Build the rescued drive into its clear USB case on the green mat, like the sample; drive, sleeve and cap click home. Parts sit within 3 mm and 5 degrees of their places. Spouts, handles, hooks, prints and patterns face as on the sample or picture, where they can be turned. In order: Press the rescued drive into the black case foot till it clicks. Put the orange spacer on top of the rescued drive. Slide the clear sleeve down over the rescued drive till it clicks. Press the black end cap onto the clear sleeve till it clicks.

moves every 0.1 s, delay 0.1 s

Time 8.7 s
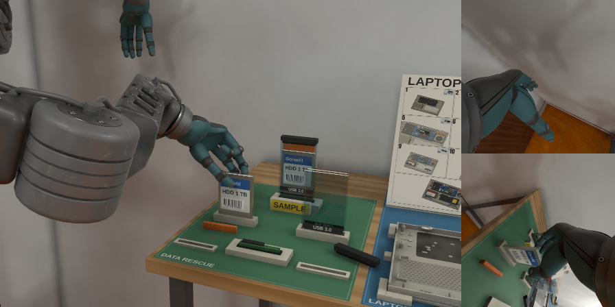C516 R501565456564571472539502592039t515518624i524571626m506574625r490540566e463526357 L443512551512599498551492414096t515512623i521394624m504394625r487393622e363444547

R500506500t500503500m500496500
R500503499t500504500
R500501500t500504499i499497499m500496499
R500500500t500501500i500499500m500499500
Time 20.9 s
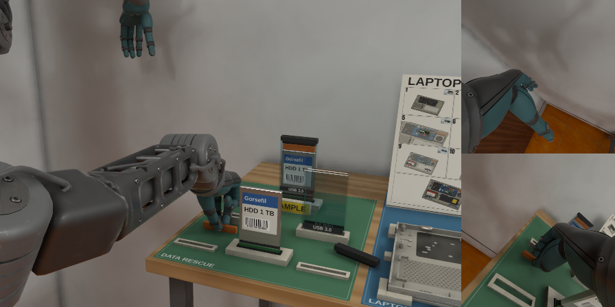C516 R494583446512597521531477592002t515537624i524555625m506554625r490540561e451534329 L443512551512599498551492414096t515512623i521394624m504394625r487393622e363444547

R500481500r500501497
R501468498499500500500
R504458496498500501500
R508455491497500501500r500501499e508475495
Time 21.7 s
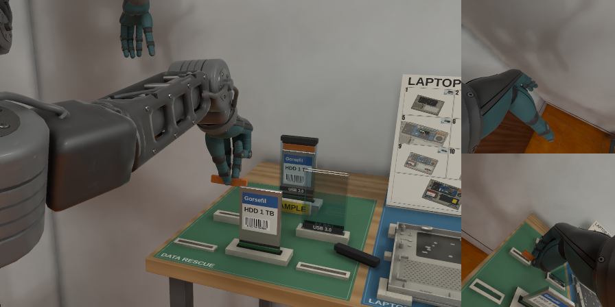C516 R500557439510598515532483593002t515537624i523555625m507554625r490542557e455520326 L443512551512599498551492414096t515512623i521394624m504394625r487393622e363444547

R524485470492502503500
R519491476494501502500
R513495484496501502500
R508498491497501501500
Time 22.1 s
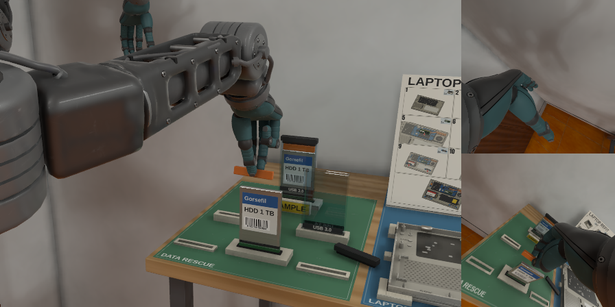C516 R509550426506600504535494594002t515537624i523555625m507554625r490543556e456514324 L443512551512599498551492414096t515512623i521394624m504394625r487393622e363444547

R504499496
hold
hold
Rt501514495r500499501
hold
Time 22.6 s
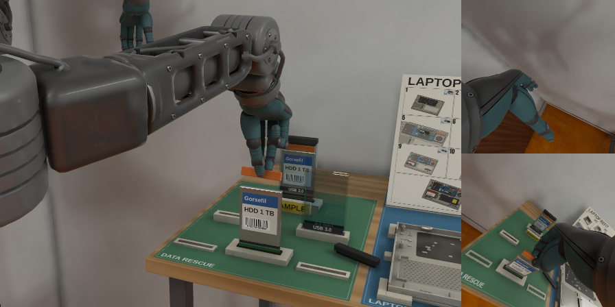C516 R512549424505600501536497593002t515537624i523555625m507554625r490542557e456513324 L443512551512599498551492414096t515512623i521394624m504394625r487393622e363444547

hold
Rr500499501
hold
Rr500499501
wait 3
R500501500502499499500
R499502499504499498500
R499503498506499497500
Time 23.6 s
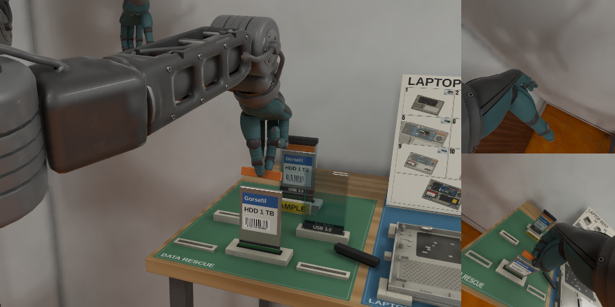C516 R512549424506600502535496594002t515537624i523555625m507554625r490540558e456514324 L443512551512599498551492414096t515512623i521394624m504394625r487393622e363444547

R500503498506499497500
R499503499506499497500
R499502499507499497500
R499503499507499497500
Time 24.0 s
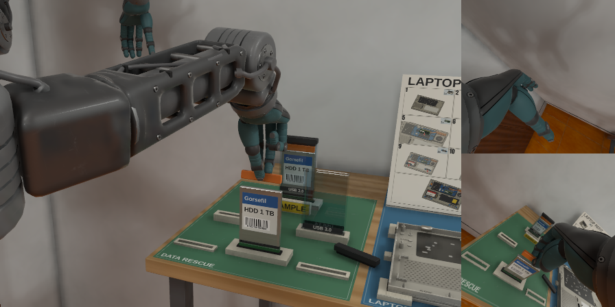C516 R512550424510599511533486593002t515537624i523555625m507554625r490540558e453517320 L443512551512599498551492414096t515512623i521394624m504394625r487393622e363444547

R500503499506499498500
R500503500504499499500
R500503500502500499500
R500503500501500499500
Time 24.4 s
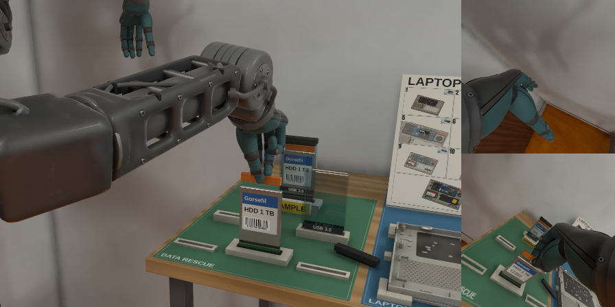C516 R512551424513597520531477592002t515537624i523555625m507554625r490540558e450519317 L443512551512599498551492414096t515512623i521394624m504394625r487393622e363444547

R500503499
hold
R500500500
hold
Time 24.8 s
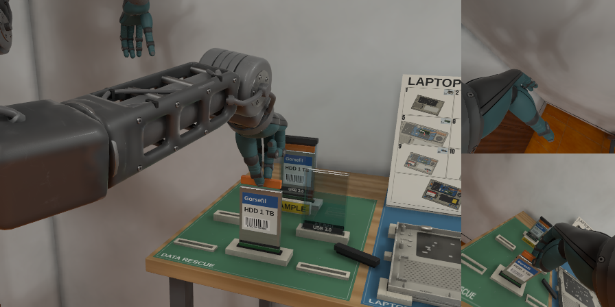C516 R511553424513597521531476592002t515537624i523555625m507554625r490540558e449520317 L443512551512599498551492414096t515512623i521394624m504394625r487393622e363444547

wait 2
R500501500501500499500
R500502500502500499500
R500503500
R500503500
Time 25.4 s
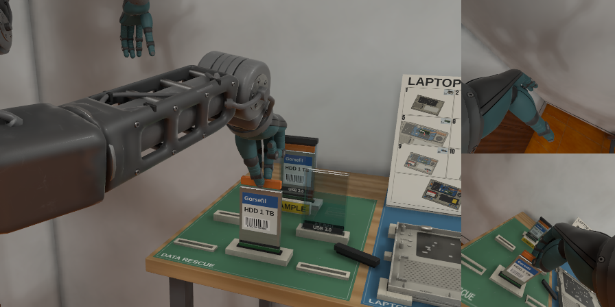C516 R511553424514596522531474592002t515537624i523555625m507554625r490540558e449520316 L443512551512599498551492414096t515512623i521394624m504394625r487393622e363444547

R500503500
hold
hold
Rt501511497i499495498m499495498r500499501
Rt500504499i500498499m500498499r500499500
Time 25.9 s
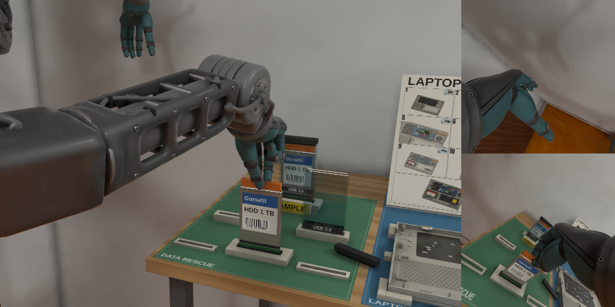C516 R512554424514596523531474591002t515537624i523555625m507554625r490540558e448521316 L443512551512599498551492414096t515512623i521394624m504394625r487393622e363444547

Rt500499500i500501500m500501500r500501500
Rt500497500i500503500m500503500r500501499
Rt500495500i500505500m500505500
Rt500488500i500511500m500514500r500499504
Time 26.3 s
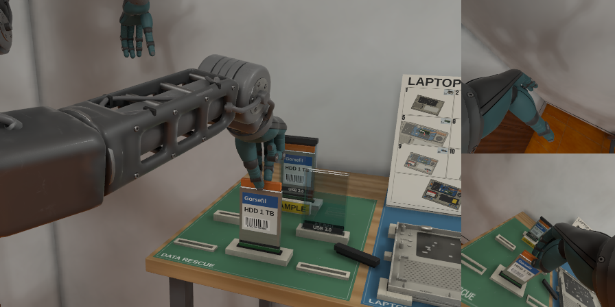C516 R511554424514596522531474591006t515535624i523557625m507556626r490541558e448521316 L443512551512599498551492414096t515512623i521394624m504394625r487393622e363444547

Rt500492500i500509500m500511500r500499506
Rm499506500
Rr500501504
hold
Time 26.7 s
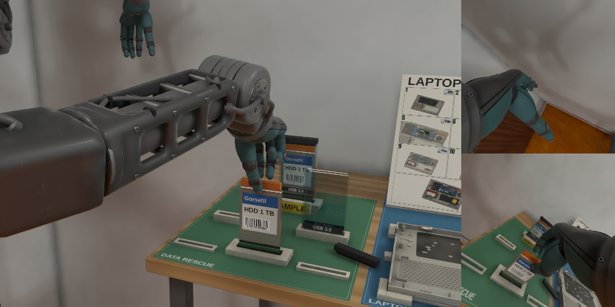C516 R511554424514596522531474591026t515526624i523567625m506568625r490540563e448521316 L443512551512599498551492414096t515512623i521394624m504394625r487393622e363444547

hold
R500499500r500500501
hold
hold
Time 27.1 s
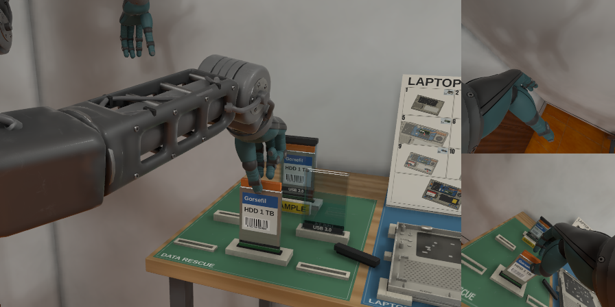C516 R511554424514596522531474591026t515526624i523567625m506567625r490540565e448521316 L443512551512599498551492414096t515512623i521394624m504394625r487393622e363444547

R500498500
R500489500e502492499
R502480502499501498500
R511481507494502494500
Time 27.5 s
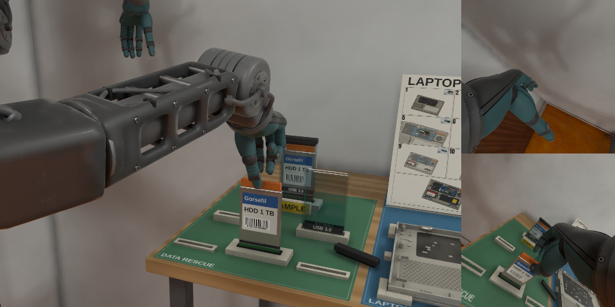C516 R512551424515596522531474591026t515526624i523567625m506567625r490540566e449520316 L443512551512599498551492414096t515512623i521394624m504394625r487393622e363444547

R518489513490502490500
R523496516489503487500
R524500516488503486500
R523502516487503486500
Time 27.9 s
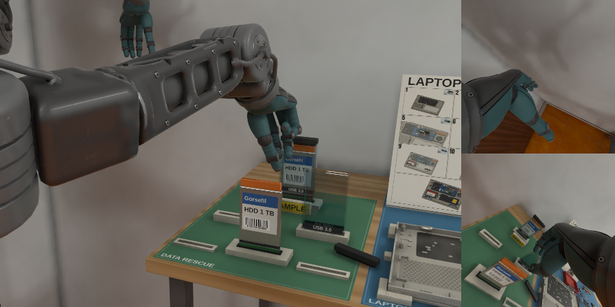C516 R520546429531595508531482593026t515526624i523567625m506567625r490540566e455515323 L443512551512599498551492414096t515512623i521394624m504394625r487393622e363444547

R523502517488504486500
R523503517488504486500
R524504516488503487500
R524504516488503487500
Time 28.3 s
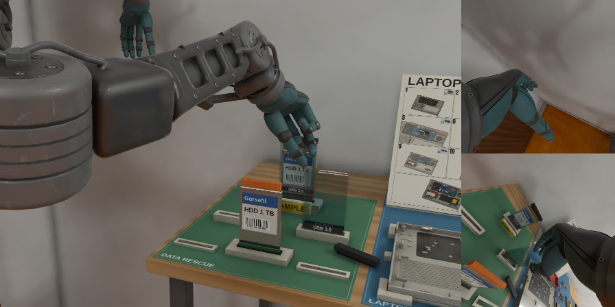C516 R530547435547588491533492594026t515526624i523567625m506567625r490540566e461514335 L443512551512599498551492414096t515512623i521394624m504394625r487393622e363444547

R522506515488503487500
R515516511491502490500e506501522
R508526506496501495500
R503529502498501498500
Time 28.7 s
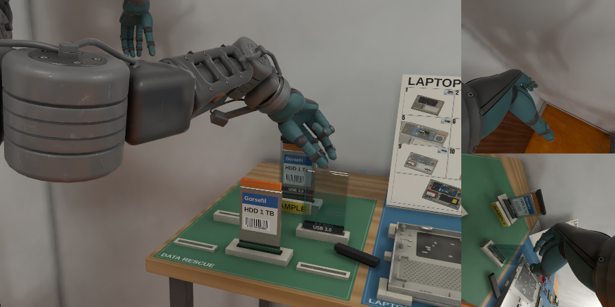C516 R540552441562575475536501593026t515526624i523567625m506567625r490540566e465513347 L443512551512599498551492414096t515512623i521394624m504394625r487393622e363444547

R501525500
R500516500
R500508500
hold
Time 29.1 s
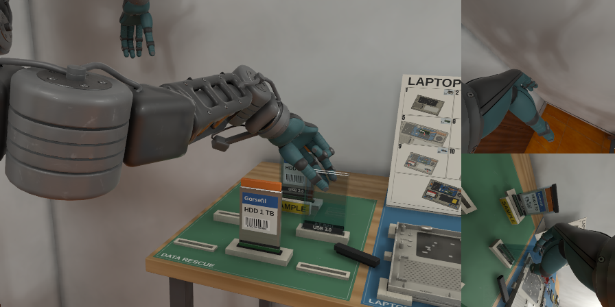C516 R540561441562574474537502593026t515526624i523567625m506567625r490540566e464518349 L443512551512599498551492414096t515512623i521394624m504394625r487393622e363444547

hold
hold
Rt500505500i500496500m500495500
hold
Ri500496500m500495500
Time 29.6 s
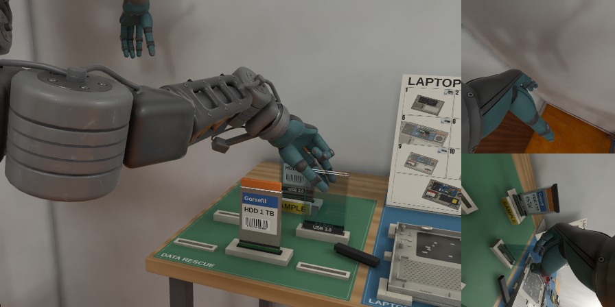C516 R540561441562574474537502593022t515528624i523565625m506565626r490540566e464518349 L443512551512599498551492414096t515512623i521394624m504394625r487393622e363444547

Rt500504500i500496500m500495500
Rt500504500i500496500m500495500
Rt500504500i500496500m500494500
Rt500499500i500496500m500497500
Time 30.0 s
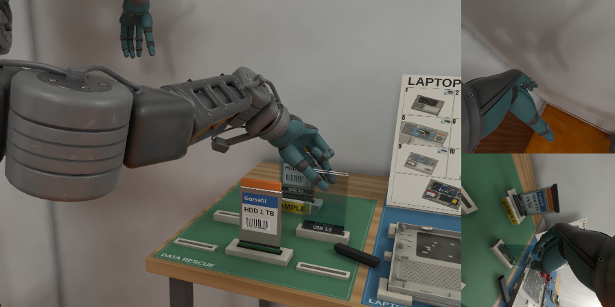C516 R540561441562574474537502593013t515532624i523561625m506560626r490540566e464518349 L443512551512599498551492414096t515512623i521394624m504394625r487393622e363444547

Rt500499500i500495500m500500499
Ri500495500
Rt500507498i500499499m500496498
Rt501515496i499497498m500492498r500500498
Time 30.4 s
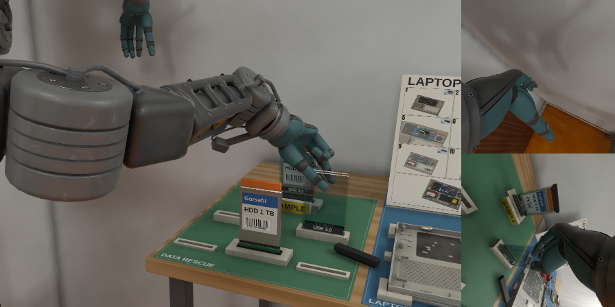C516 R540561441562574474537502593012t515530625i524557626m506558625r490540566e464518349 L443512551512599498551492414096t515512623i521394624m504394625r487393622e363444547

Rt502522493i498493497m500490496r500500497
Rt502521493i498491497m499490496
Rm499489495r500500497
Rr500500497
hold
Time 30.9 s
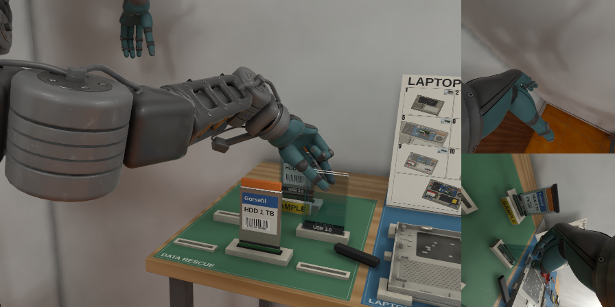C516 R540561441562574474537502593008t515534624i523557625m506556625r490540563e464518349 L443512551512599498551492414096t515512623i521394624m504394625r487393622e363444547

Rr500500497
R500495499
R500485499
R499471499r500501498
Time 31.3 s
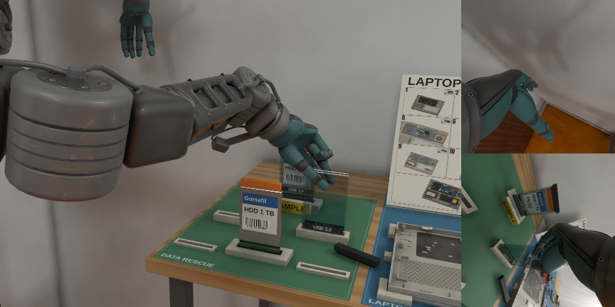C516 R540561441562574474537502593008t515533624i523557625m507556625r490540559e464518349 L443512551512599498551492414096t515512623i521394624m504394625r487393622e363444547

R497458499
R489453495500499500500e501477489
R479457489500498500500r500501499e497477478
R470464483500497500500
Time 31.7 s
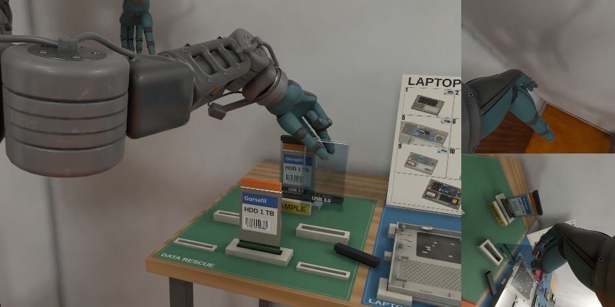C516 R539547440562574474537502593008t515533624i523557625m507556625r490541557e465511346 L443512551512599498551492414096t515512623i521394624m504394625r487393622e363444547

R463471480500497500500
R460476479500497500500
R460478479500498500500
R466482482500498500500
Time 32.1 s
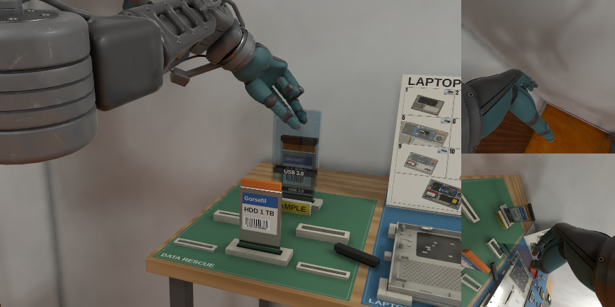C516 R523531431564573477532501595008t515533624i523557625m507556625r490542556e461505333 L443512551512599498551492414096t515512623i521394624m504394625r487393622e363444547

R475487487500498500500
R484492492
R492495496
R497497498
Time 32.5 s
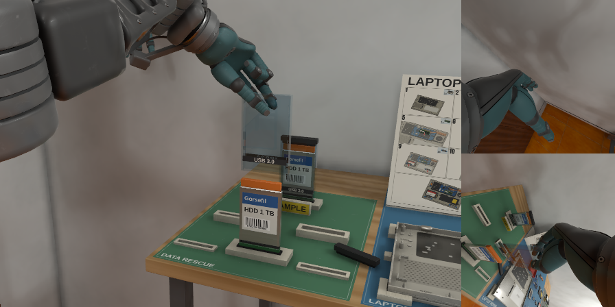C516 R512525426565573479530501596008t515533624i523557625m507556625r490542556e457503325 L443512551512599498551492414096t515512623i521394624m504394625r487393622e363444547

R499499499
hold
hold
Rr500498502
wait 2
Rr500498501
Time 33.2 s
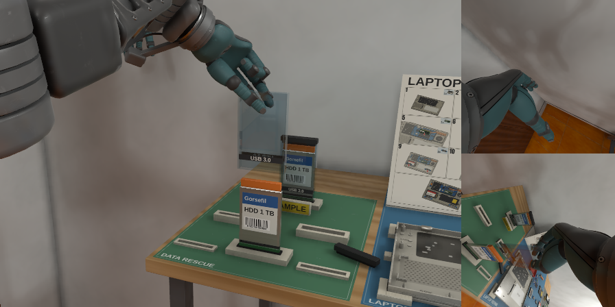C516 R511524425565573479530501595008t515533624i523557625m507556625r490540558e457503324 L443512551512599498551492414096t515512623i521394624m504394625r487393622e363444547

Rr500498501
Rr500498501
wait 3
R500501500
R500504500500501500500
R500506500499501500500
R500506501499502500500
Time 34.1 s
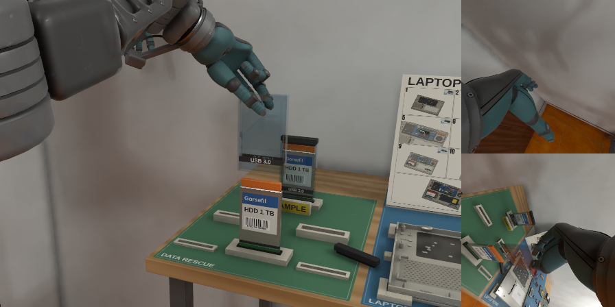C516 R511525425564573478531501595008t515533624i523557625m507556625r490538559e457503324 L443512551512599498551492414096t515512623i521394624m504394625r487393622e363444547

R500505500
R500506500e500498500
R500506500499501500500
R500505500
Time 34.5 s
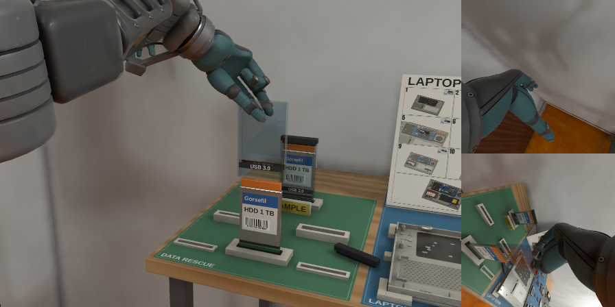C516 R511528425564573476532502595008t515533624i523557625m507556625r490538559e457503325 L443512551512599498551492414096t515512623i521394624m504394625r487393622e363444547

R500505500500500500500
R500506500
R500506500
R500505500
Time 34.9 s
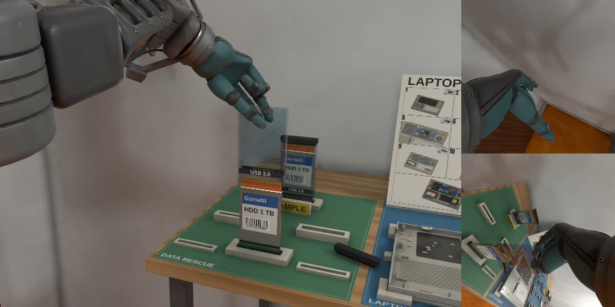C516 R511530425564573476533502594008t515533624i523557625m507556625r490538559e458504325 L443512551512599498551492414096t515512623i521394624m504394625r487393622e363444547

R500505500
R500506500
R500505500
hold
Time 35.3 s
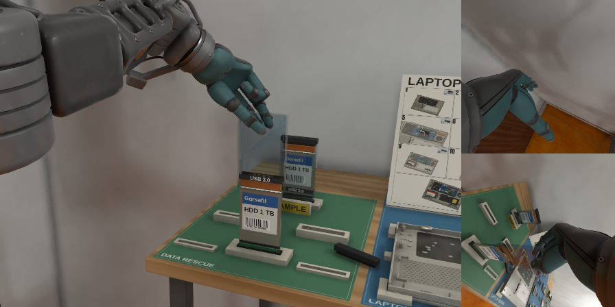C516 R511533425564573476533503594008t515533624i523557625m507556625r490538559e457505325 L443512551512599498551492414096t515512623i521394624m504394625r487393622e363444547

hold
R500510500t500504499i501500500m500499500r500502506
R499521500t501514496i499494498m499494497r500502505
R499530500t502527489i498487495m499487493r500503501
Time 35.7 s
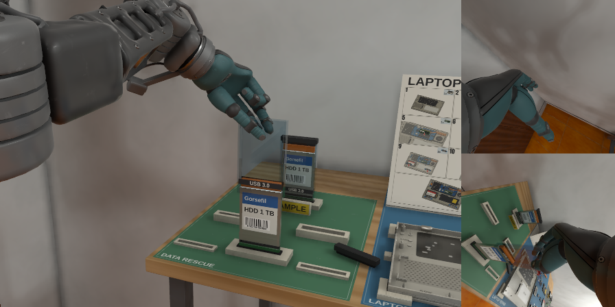C516 R511535425564573476533502595009t515533624i524557625m507557626r490538561e457506325 L443512551512599498551492414096t515512623i521394624m504394625r487393622e363444547

R500535499t504536483i496482492m498482490r500500497
R500537499t504535483r500500497
R500535500r500500497
R500527500r500501497e498510501
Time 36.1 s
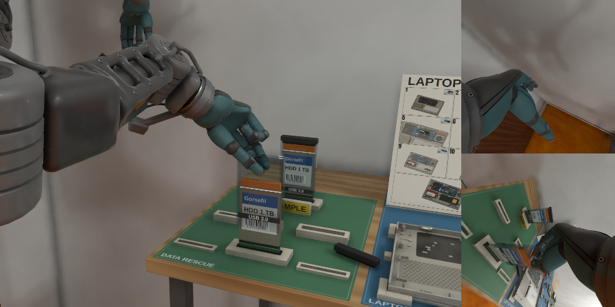C516 R511551424564573476533502594007t516534624i522557625m510556625r490540561e456513324 L443512551512599498551492414096t515512623i521394624m504394625r487393622e363444547

R499519500e498506499
R499515499r500501498e498505499
R498513499
R496514499
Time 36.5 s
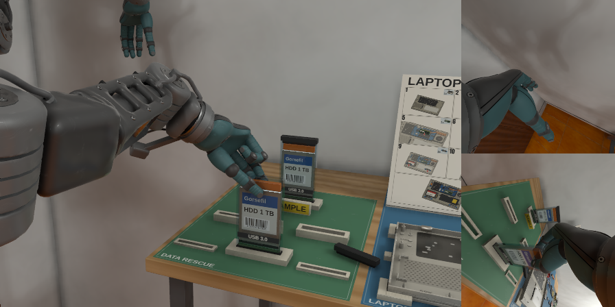C516 R511558424565573476533502595007t516534624i522557625m510556625r490541558e455517324 L443512551512599498551492414096t515512623i521394624m504394625r487393622e363444547

R495517498r500501498
R495516497
hold
hold
R498507499t504527489i499488495m496487494r500501500
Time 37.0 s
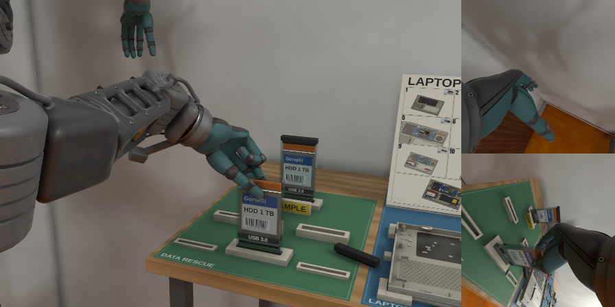C516 R511559425566572477533501594007t513534624i521556625m509556625r490542556e455518324 L443512551512599498551492414096t515512623i521394624m504394625r487393622e363444547

R500500499t501510497i500496498m498496498r500501500
R501499500t500499500i500501500m501501500r500499500
R501497500t500497500i500503500m502502500r500499500
R501489500t500495500i499504500m502504500
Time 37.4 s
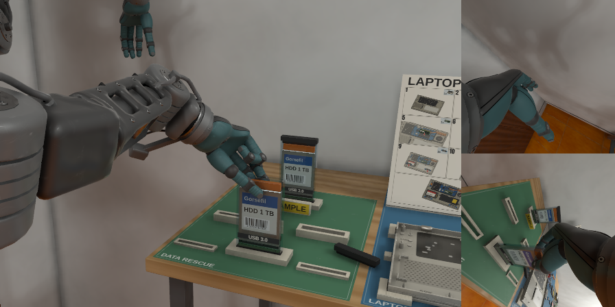C516 R510559425564573476533502594010t514533624i522558625m508557625r490543556e455517324 L443512551512599498551492414096t515512623i521394624m504394625r487393622e363444547

R501478500t500493500i500509500m500510499r500499505
R505466499501502502500t501495500i501507501m499507500r500499506
R511461498503503505500t501498500r500500507
R520478498505506508500t501501500i501501500m499501500r500499505e505486504
